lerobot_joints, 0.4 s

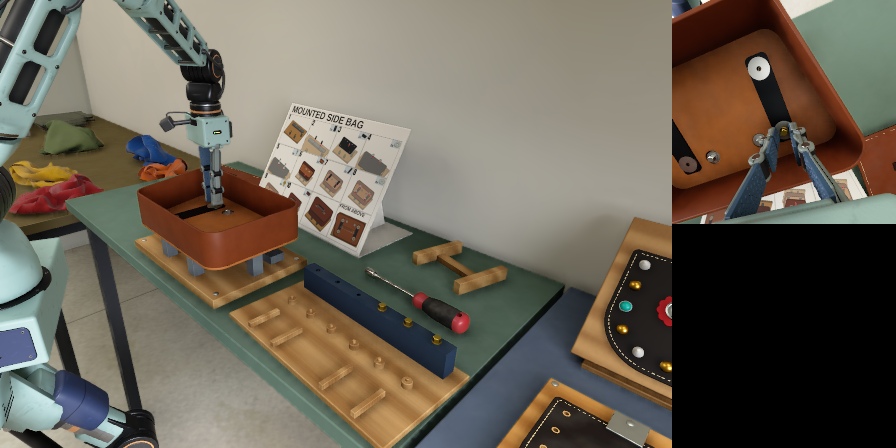R joints 1 28 48 106 -24 57 -140, 398 271 107, -1 -1 -100, -28 96 0, 20. Torso joints 320. Base. Camera 276 -727 477, 36 84 -41, 92 -39 2
{"j1.pos": 1.2, "j2.pos": 27.8, "j3.pos": 47.5, "j4.pos": 106.1, "j5.pos": -23.9, "j6.pos": 57.5, "j7.pos": -140.0, "grip.pos": 14, "t1.pos": 319.9, "forward.pos": 0.0, "left.pos": 0.0, "turn_left.pos": 0.0}

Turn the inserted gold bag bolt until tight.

{"j1.pos": 1.1, "j2.pos": 27.7, "j3.pos": 47.4, "j4.pos": 106.1, "j5.pos": -23.8, "j6.pos": 57.4, "j7.pos": -139.7, "grip.pos": 6, "t1.pos": 319.9, "forward.pos": 0.0, "left.pos": -0.2, "turn_left.pos": 0.0}
